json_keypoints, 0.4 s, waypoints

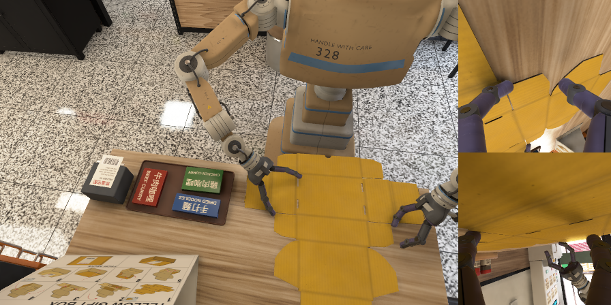R 508 -140 23, 30 74 -60, -87 47 14, 126, tips 0 -75 146, 0 74 147. L 581 190 29, 41 -36 -84, 91 6 41, 56, tips 0 38 146, 0 -34 146. Base. Camera 866 -184 882, -48 -16 -86, -19 98 -8
{"right": {"points": [472.0, -229.4, 95.0, 571.6, -174.4, 12.6, 444.1, -106.1, 33.6], "thumb": [0.0, -75.2, 145.7], "index": [0.0, 73.8, 146.8]}, "left": {"points": [532.2, 233.2, 129.8, 615.2, 192.5, 44.5, 546.5, 187.8, 13.4], "thumb": [0.0, 38.0, 146.1], "index": [0.0, -34.1, 146.4]}, "base": [0.0, 0.0, 0.000]}

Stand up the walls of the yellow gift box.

{"right": {"points": [416.9, -239.0, 94.9, 512.7, -182.0, 9.4, 385.3, -115.5, 36.0], "thumb": [0.0, -73.0, 146.5], "index": [0.0, 74.3, 146.6]}, "left": {"points": [500.3, 226.8, 128.6, 585.2, 184.8, 43.1, 505.2, 180.6, 9.8], "thumb": [0.0, 37.8, 146.2], "index": [0.0, -45.6, 147.5]}, "base": [0.5, 0.6, -0.001]}
